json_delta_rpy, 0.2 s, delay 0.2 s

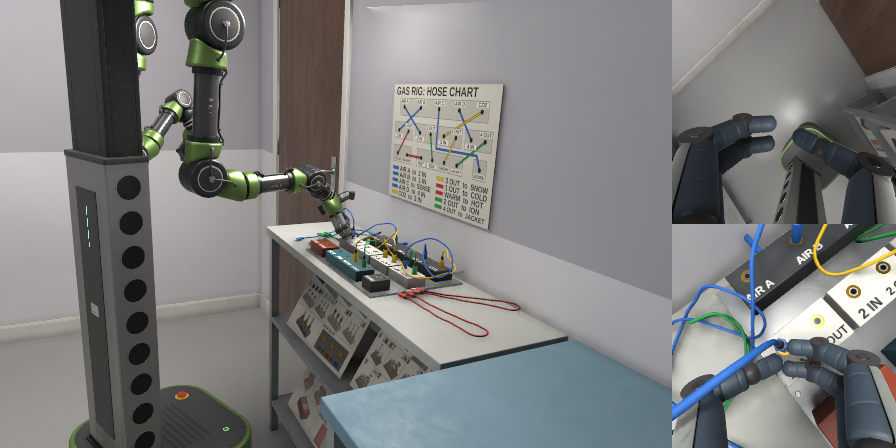R 502 -333 893, 30 -44 -85, -83 -55 0, 1, tips 0 -10 125, 12 11 133, -12 5 130. L 358 341 1059, 11 31 -94, 48 -85 -23, 16, tips 0 17 130, 12 -16 131, -12 -16 131. Base. Camera -721 -1387 1334, 72 65 -24, 68 -73 3

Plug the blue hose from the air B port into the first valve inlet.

{"right": {"position": {"x": -1.9, "y": 2.0, "z": 2.2}, "rotation": {"roll": -0.6, "pitch": -1.6, "yaw": -0.1}, "grip": 0.17, "thumb": {"thumb_x": 0.0, "thumb_y": 1.5, "thumb_z": 0.2}, "middle": {"middle_x": 0.0, "middle_y": 0.3, "middle_z": -1.6}}}
